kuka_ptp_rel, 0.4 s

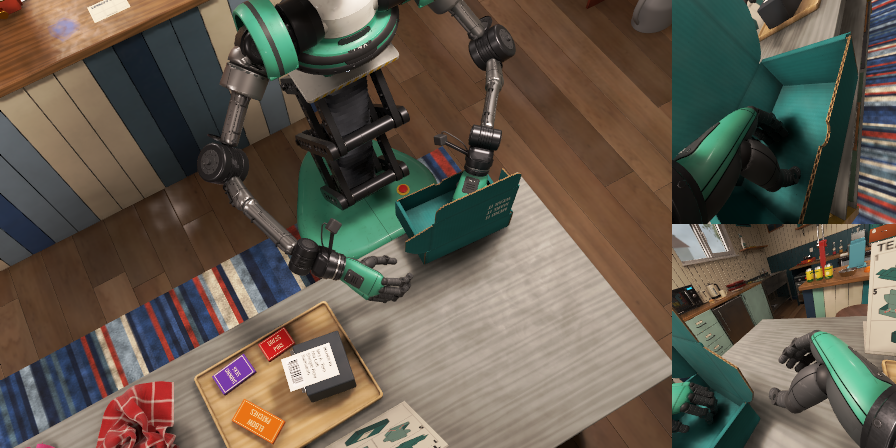R joints 44 47 -33 79 105 -47 6, 601 -196 1011, 1 82 -58, 99 9 14, 39, tips 15 20 124, 21 74 125, 4 74 125, -12 75 121, -28 77 109. L joints 39 28 -43 97 49 -68 -7, 500 45 877, 0 0 -100, -65 76 -1, 49, tips 16 -15 124, 21 -80 125, 4 -80 125, -12 -81 122, -28 -83 109. Torso joints 290. Base. Camera 1086 -487 2395, -43 15 -89, 49 87 -9

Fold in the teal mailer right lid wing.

R: PTP_REL {A1 -3.21, A2 -1.44, A3 -0.91, A4 3.77, A5 -0.65, A6 6.99, A7 12.98}
R: GRIP(39.7)
L: PTP_REL {A1 -0.02, A2 0.02, A3 0.00, A4 0.06, A5 -0.03, A6 -0.02, A7 0.04}
L: GRIP(43.7)
L: SET_thumb({thumb_x -0.9, thumb_y 2.0, thumb_z 0.8})
L: SET_index({index_x 0.9, index_y -0.2, index_z -0.4})
